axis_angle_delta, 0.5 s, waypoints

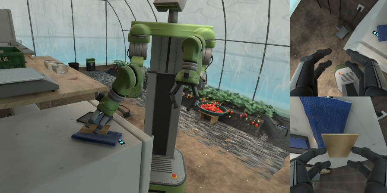R 641 -302 76, 2 -55 -84, 100 3 1, 56, tips 19 -35 132, 18 37 133, -18 28 130, -18 -28 130. L 564 46 158, 33 -9 -94, -26 -97 0, 36, tips 18 26 147, 18 -26 146, -18 -26 147, -18 26 147. Camera 1271 -71 453, -93 -5 -35, -8 100 6

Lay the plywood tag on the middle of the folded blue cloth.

right position: -3.3 0.2 -4.3; rotation: -0.01 0.03 -1.00 8.5; gripper: 4.1; thumb: 0.0 0.6 -0.2; index: 0.1 -1.0 -0.3; middle: 0.0 -0.1 0.0; ring: 0.0 0.0 0.0
left gripper: 3.6; thumb: 0.0 0.0 0.0; index: 0.0 0.0 0.0; middle: 0.0 -0.1 0.0; ring: 0.0 0.0 0.0
